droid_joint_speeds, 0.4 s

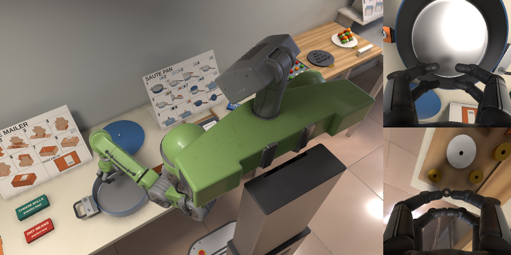R joints 55 15 23 67 131 134 45, 356 -593 858, 0 0 -100, 86 51 0, 12, tips 18 -14 131, 18 14 131, -18 6 130, -18 -6 130. L joints 28 -11 57 68 117 151 12, 442 387 920, 0 1 -100, -22 98 1, 26, tips 18 21 131, 18 -21 131, -18 -21 131, -18 21 131. Torso joints 749. Base. Camera -323 377 2041, 57 -28 -77, -48 -88 -3

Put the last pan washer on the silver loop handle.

[0.00, 0.00, 0.00, 0.00, 0.00, 0.00, 0.00, 1.00, 0.000, 0.000, 0.000, 0.000, 0.000, 0.000, 0.000, 0.000, 0.000, 0.000, 0.000, 0.000, -0.61, -0.38, 0.35, -0.01, 0.09, -0.10, -1.11, 0.79, 0.000, 0.000, 0.000, 0.000, 0.000, 0.000, 0.000, 0.000, 0.000, 0.000, 0.000, 0.000, 0.000, 0.000, 0.000, 0.000]
